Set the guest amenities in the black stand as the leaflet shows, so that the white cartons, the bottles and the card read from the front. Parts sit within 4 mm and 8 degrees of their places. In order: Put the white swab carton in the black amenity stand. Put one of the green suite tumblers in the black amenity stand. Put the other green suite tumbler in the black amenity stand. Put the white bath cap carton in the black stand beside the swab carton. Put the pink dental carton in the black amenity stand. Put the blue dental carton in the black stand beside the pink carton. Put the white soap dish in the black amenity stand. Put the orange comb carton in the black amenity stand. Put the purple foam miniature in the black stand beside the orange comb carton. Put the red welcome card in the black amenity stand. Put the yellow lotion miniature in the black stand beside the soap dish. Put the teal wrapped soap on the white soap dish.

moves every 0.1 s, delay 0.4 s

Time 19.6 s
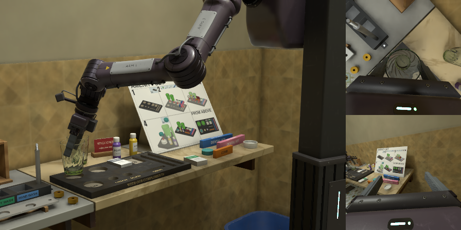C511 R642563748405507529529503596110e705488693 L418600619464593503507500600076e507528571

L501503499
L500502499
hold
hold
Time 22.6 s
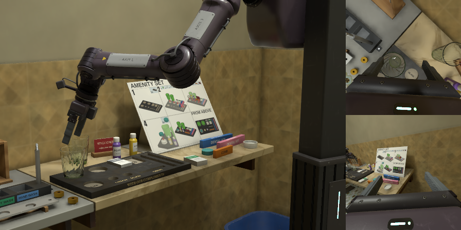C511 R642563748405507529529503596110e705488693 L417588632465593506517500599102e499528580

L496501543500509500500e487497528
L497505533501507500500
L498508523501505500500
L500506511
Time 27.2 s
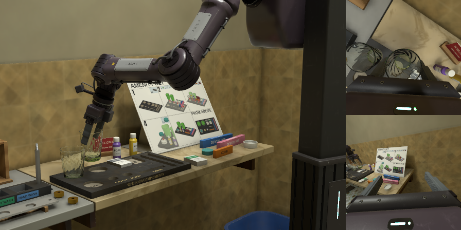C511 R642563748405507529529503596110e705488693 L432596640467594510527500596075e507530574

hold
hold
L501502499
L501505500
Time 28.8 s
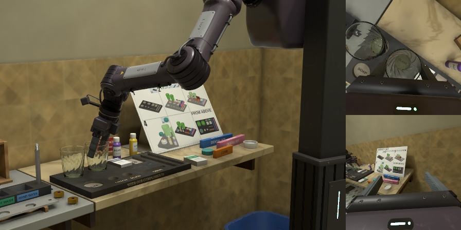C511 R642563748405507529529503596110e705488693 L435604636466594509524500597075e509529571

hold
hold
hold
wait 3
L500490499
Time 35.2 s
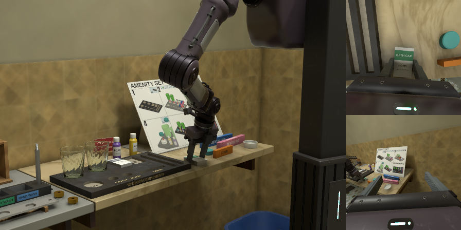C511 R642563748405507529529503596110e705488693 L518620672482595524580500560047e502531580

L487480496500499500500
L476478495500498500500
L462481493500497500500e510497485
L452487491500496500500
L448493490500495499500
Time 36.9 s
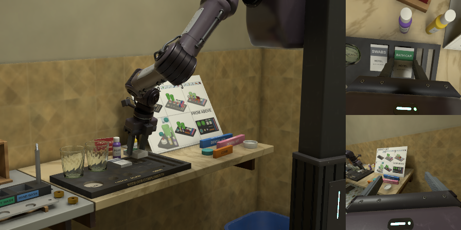C511 R642563748405507529529503596110e705488693 L464611663479596521570499572047e500526575

hold
L500502500
L500505500
L500506499
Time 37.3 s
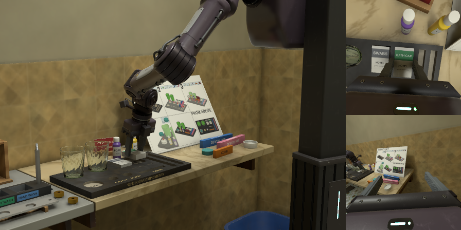C511 R642563748405507529529503596110e705488693 L464611663479595521570500571047e500526575

L500507499
L501507499500500501500
L500505499
L500504498
L500503499
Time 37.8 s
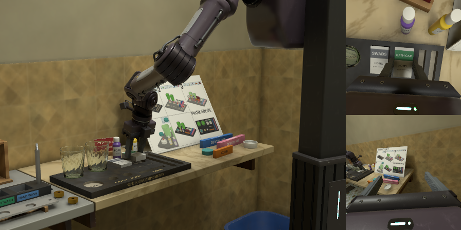C511 R642563748405507529529503596110e705488693 L464614663479595521570500572047e500527576

hold
hold
L500500499
hold
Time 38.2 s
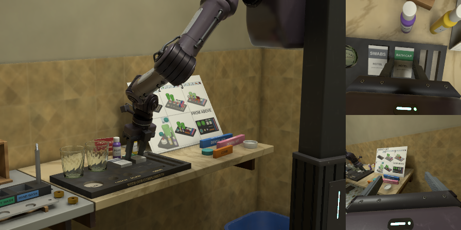C511 R642563748405507529529503596110e705488693 L464616663478595521570500572047e500527576

L500500499500500500508
hold
hold
hold
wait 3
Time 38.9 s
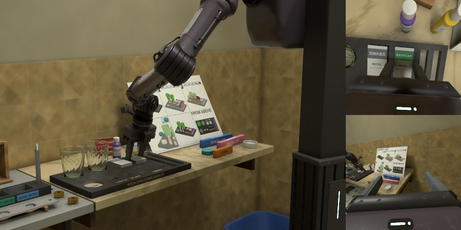C511 R642563748405507529529503596110e705488693 L464617663478595521570500572048e500527576

hold
L501491500
L505483503500502500500
L516483512499508499500e501503504
L529488520498513499500e502508512
L537490528497516499500e500511519
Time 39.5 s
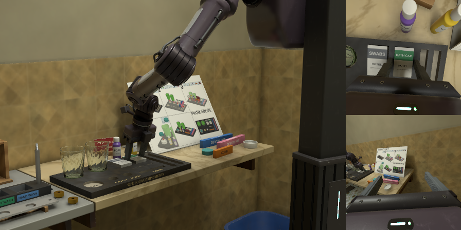C511 R642563748405507529529503596110e705488693 L464615663478595521570500571055e500527576

L541492531497518499500e501513524
L542494532498519499500e502514526
L543495532499519498500e504513528
L542496531499519498500e505513531
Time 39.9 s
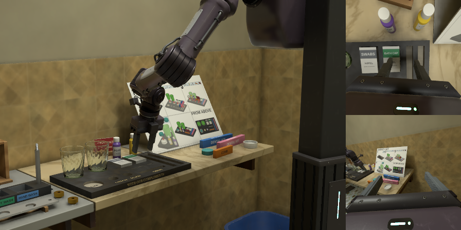C511 R642563748405507529529503596110e705488693 L475609672483596522581501558055e500529580

L542497531499519499500e506512533
L542497531499519499500e507511534
L542497531500518498500e508509534
L542497531500518498500e508508534
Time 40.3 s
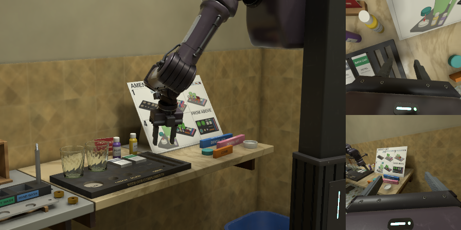C511 R642563748405507529529503596110e705488693 L496607688492597523596501529055e501535592

L541497531501519499500e509506535
L541497531501519499500e510504535
L542498531501519499500e510502536
L542498531502519499500e510500536
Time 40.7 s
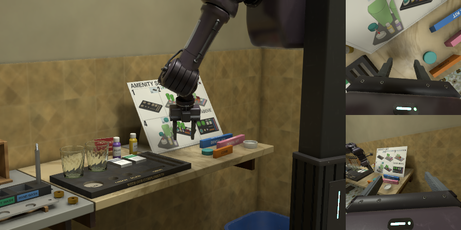C511 R642563749405507529529503596110e705488693 L515606703500597523600500501055e505539607

L542498531503518498500e511498536
L542498531503518498500e512496536
L541499531503518499500e513494537
L540500529503518499500e514492536
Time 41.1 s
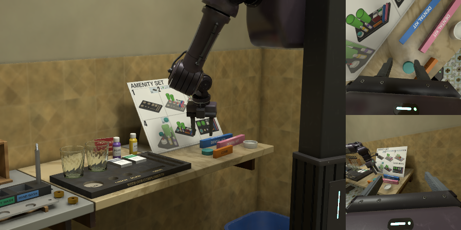C511 R642563748405507529529503596110e705488693 L531605715507597524597499475055e509540622

L536501527503516499500e514491533
L529504521503513500500e512491526
L521505515503509500500e510493519
L510503507502505499500
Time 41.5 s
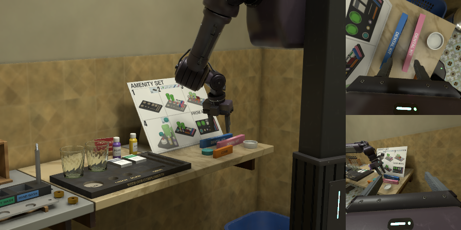C511 R642563749405507529529503596110e705488693 L549605729516596524586499449055e514538638

L502500501
hold
hold
L500507498500500500475
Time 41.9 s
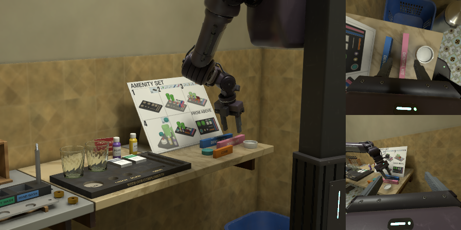C511 R642563749405507529529503596110e705488693 L559608737520595525578500437055e518535646

L500515497
L500518498
L499518498
L499515499
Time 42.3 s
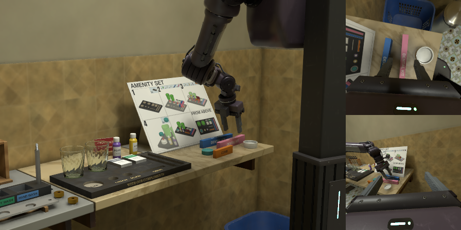C511 R642563748405507529529503596110e705488693 L559610737520595525578500437055e519535646

L499510499
L499504499
hold
hold
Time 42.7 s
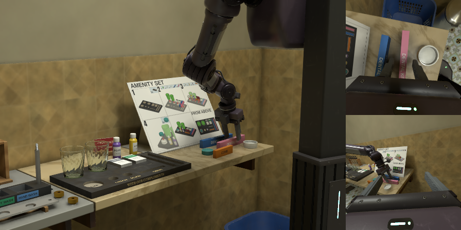C511 R642563748405507529529503596110e705488693 L559617737520595525578500437030e520535647

L500499498500500500497
hold
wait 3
L499499499501500500497
hold
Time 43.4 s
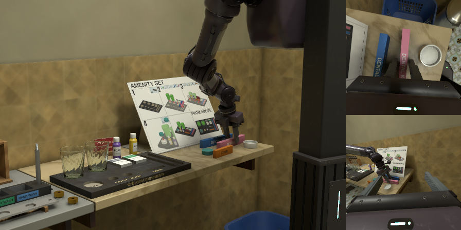C511 R642563748405507529529503596110e705488693 L559618737520595524578500437030e520535648

L499500499500500500497
hold
L500499499500500500497
hold
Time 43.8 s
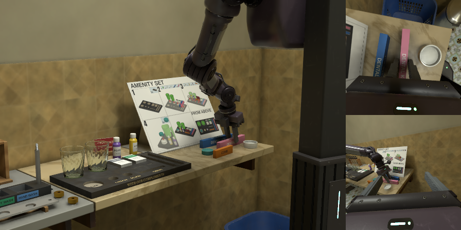C511 R642563748405507529529503596110e705488693 L559618737520595525578501437024e519535647

L500499498500500500497
hold
hold
hold
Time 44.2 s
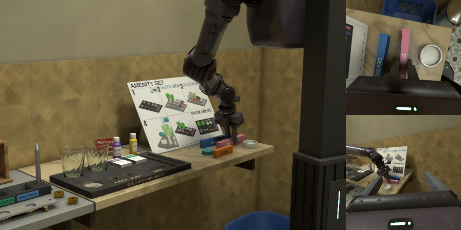C511 R642563748405507529529503596110e705488693 L559618737520595525578500437018e520534648

hold
L499492498
L498485497500499500500
L493478493500496500500
L487474487500492500500
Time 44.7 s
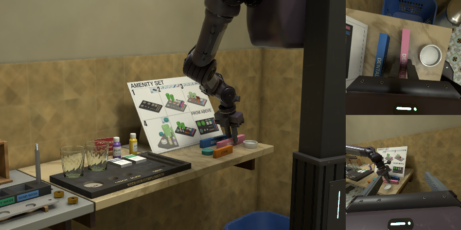C511 R642563748405507529529503596110e705488693 L559618737520595525578500437017e520535647

L477475478500486500500
L468480471500481500500
L463486467500479500500
L461492465500478500500e487506457
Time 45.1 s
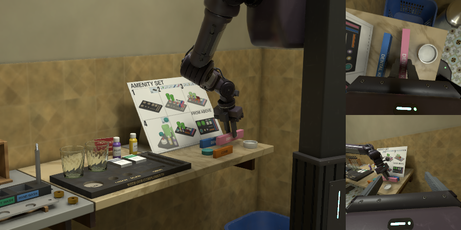C511 R642563749404507529529503596110e705488693 L556610734518595526581500442017e516536643

L461496464500477500500e489504457
L461499464500477500500e489501458
L461501465500477500500e490498459
L461502464500477500500e491495461
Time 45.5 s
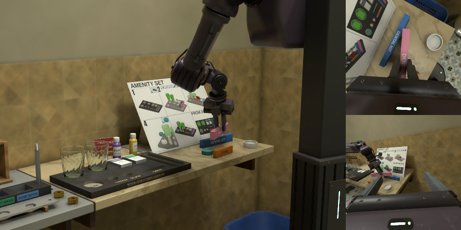C511 R642563748404507529529503596110e705488693 L541603720509595530595500469017e508539624

L461503464500477500500e491493462
L460503464500477500500e492491464
L460503464500477500500e494489466
L461504463500477500500e495487467
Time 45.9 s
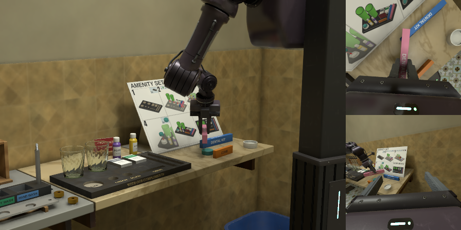C511 R642563748404507529529503596110e705488693 L524603705498595532600500505017e504538605

L462505463500477500500e496487470
L462506464500477501500e497488473
L465507468500479501500e499489478
L470507472500483500500e500491482
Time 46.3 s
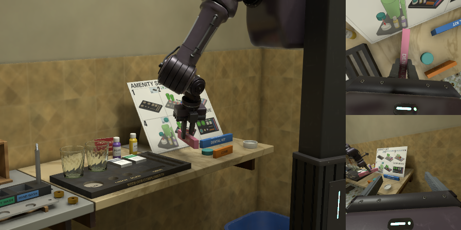C511 R642563748404507529529503596110e705488693 L504605687487595529590500543017e501533589

L478508478500487500500
L485509485500491500500
L492505492
L498501497500499500500
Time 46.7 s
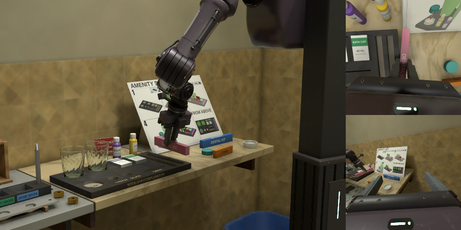C511 R642563748404507529529503596110e705488693 L491607675479595524575500566017e500528579

hold
hold
L500500499
hold
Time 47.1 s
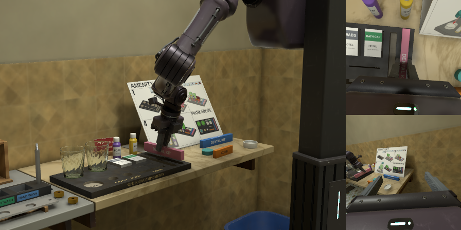C511 R642563748405507529529503596110e705488693 L487610671477595522570500572017e500527577

L500503499
L500505499
L500507499
L500508499
L500508499
L499507499
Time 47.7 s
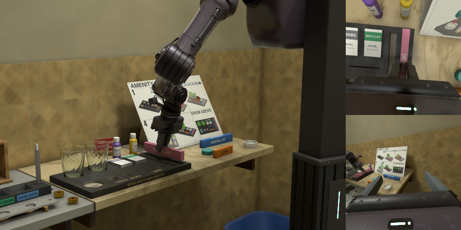C511 R642563748405507529529503596110e705488693 L488611672477595522570500572017e500527577

L499505499
L500504499
hold
L500500499
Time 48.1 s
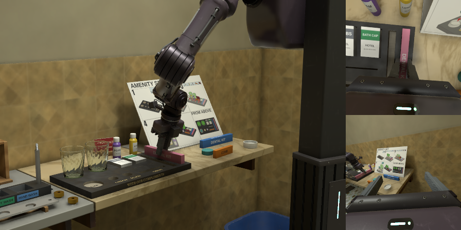C511 R642563748405507529529503596110e705488693 L487615672477595522570500572017e499527578

hold
hold
L500500498500500500515
hold
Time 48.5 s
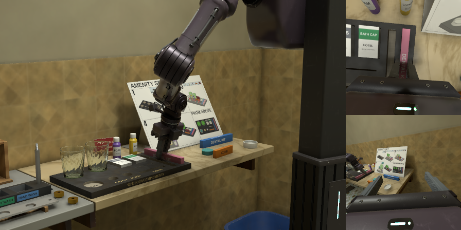C511 R642563748405507529529503596110e705488693 L487616672477595522570500572017e499528578

hold
hold
hold
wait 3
L500491499500500500510
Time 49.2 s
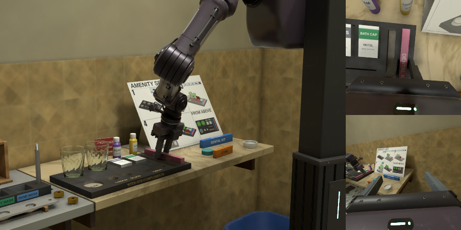C511 R642563748405507529529503596110e705488693 L488616671477595522570500572032e499528578

L501482501500501500500
L508480509499507500500
L517482519497513499500e507513516
L525486531496519498500e509520530
L531491538496524498500e507521540
L533495540496526499500e506518544
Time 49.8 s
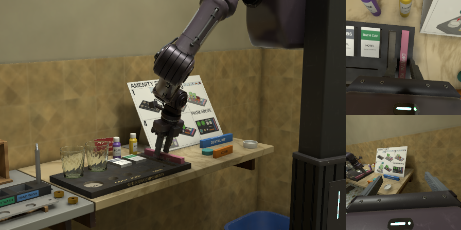C511 R642563748405507529529503596110e705488693 L489610673478595523573500568034e499528578

L533496540497526499500e507515546
L533496540498527498500e506511547
L533497539499527498500e505506547
L533498540499526498500e505502547
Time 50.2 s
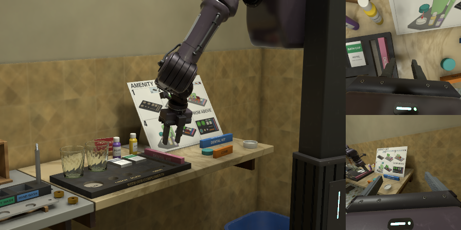C511 R642563749405507529529503596110e705488693 L502606689488597522592502540042e502536594

L533498540500526498500e505499548
L533498540501527498500e505496546
L533499540502527498500e507493545
L533499539503526498500e508490544
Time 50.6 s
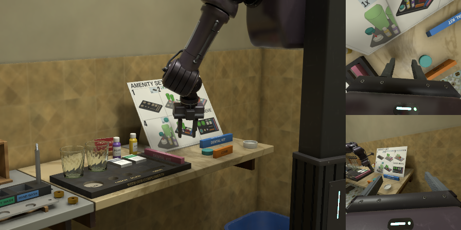C511 R642563748405507529529503596110e705488693 L516605707499597522600501500042e505539614

L532499539504526498500e510488544
L530500537504524498500
L528502534504522498500
L522505526504518498500
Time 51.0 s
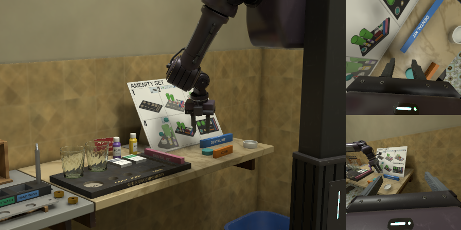C511 R642563749405507529529503596110e705488693 L529605724510597522594499465042e508536634

L515506518503512499500
L507504508502506500500
hold
hold
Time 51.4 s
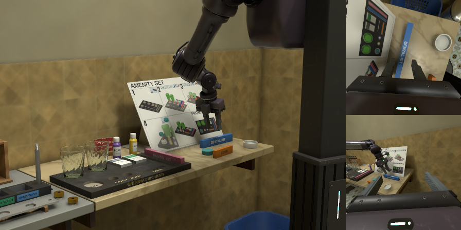C511 R642563749405507529529503596110e705488693 L542606740520595522575499434042e513530651

hold
L500507498500500500488e499495505
L500515498e499493508
L499518498e501493509
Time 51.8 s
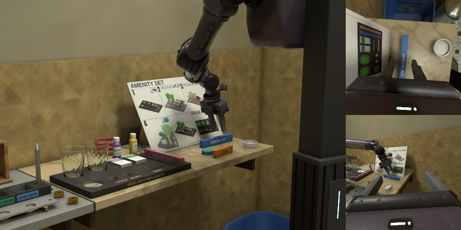C511 R642563748405507529529503596110e705488693 L545608743522595522570500428042e514528654

L499517499e504494509
L499514499e506495507
L500510498e505496507
L500505498e504497504
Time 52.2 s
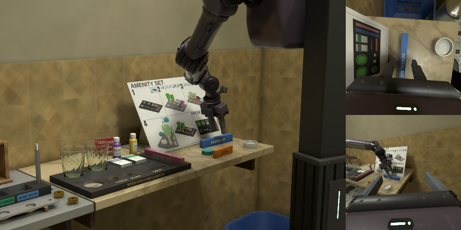C511 R642563748405507529529503596110e705488693 L545612743522595522570500428042e514526656

Le502498503
hold
hold
hold
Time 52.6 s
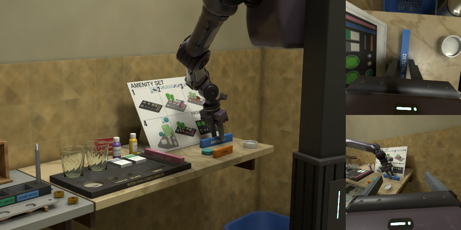C511 R642563748405507529529503596110e705488693 L545618743522595522570500428030e515525658

hold
L500499499501500500497
hold
L499499498
hold
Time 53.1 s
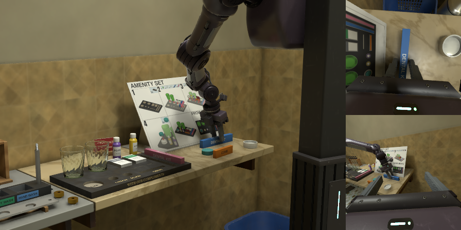C511 R642563748405507529529503596110e705488693 L545618743522595522570501428030e515525658

hold
L500499498500500499497
hold
L500499499500500500497
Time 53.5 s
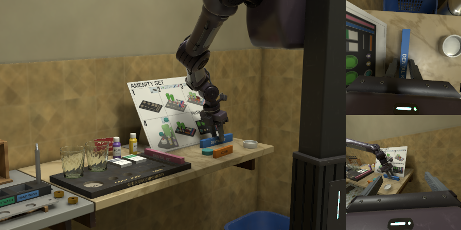C511 R642563748405507529529503596110e705488693 L545618743522595523569501428027e514525658

hold
L500499499500500500497
L499499498
L499499498500500500497
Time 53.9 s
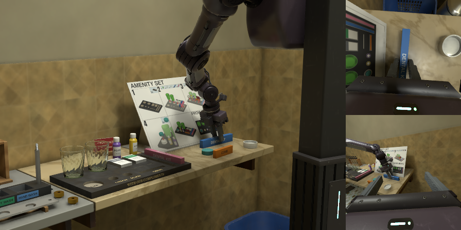C511 R642563748405507529529503596110e705488693 L545618743523595523570500428021e515525658

hold
L500499498
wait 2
L498492497500499500500
L496486494500497500500
L489484485500492500500
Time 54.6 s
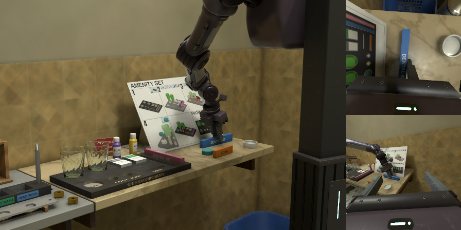C511 R642563748405507529529503596110e705488693 L545618743523595522570500428017e515525658

L480484475500486500500
L473484467500481500500
L469486462500478499500e476511452
L467488460500476499500e480509449
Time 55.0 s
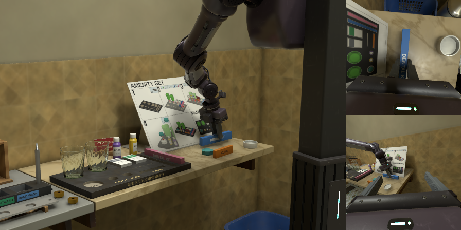C511 R642563749404507529529503596110e705488693 L543614740521595524574500433017e509527653

L466489459500476500500
L466490459500476500500
L466490459500476500500
L466491458500475500500
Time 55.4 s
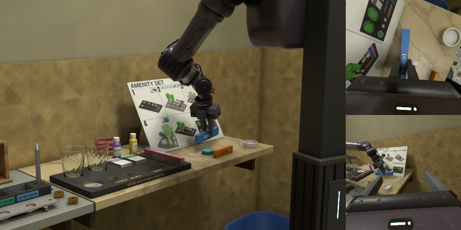C511 R642563748404507529529503596110e705488693 L530608725513595529591500460017e498531631

L465492457500475500500e490492456
L465493457500476500500
L465494458500476500500
L465495458500476500500
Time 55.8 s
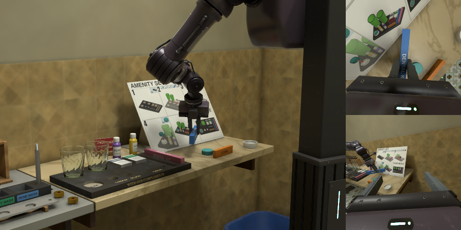C511 R642563748404507529529503596110e705488693 L515603707501595532600500496017e491530610

L465497457500475500500
L466501456500475500500
L467505457500476500500e495478472
L470511462500479500500e498483478
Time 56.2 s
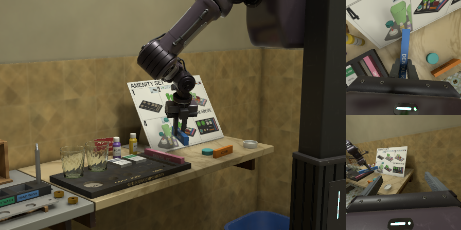C511 R642563748404507529529503596110e705488693 L498600686488595530593500537017e486523592

L476517469500483500500
L485520480500489500500
L493518491500495501500
L497511496
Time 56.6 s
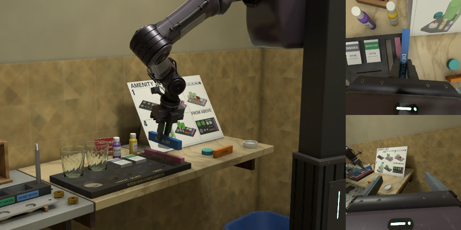C511 R642563748404507529529503596110e705488693 L484604669479595525575499566017e483513580

hold
hold
hold
hold
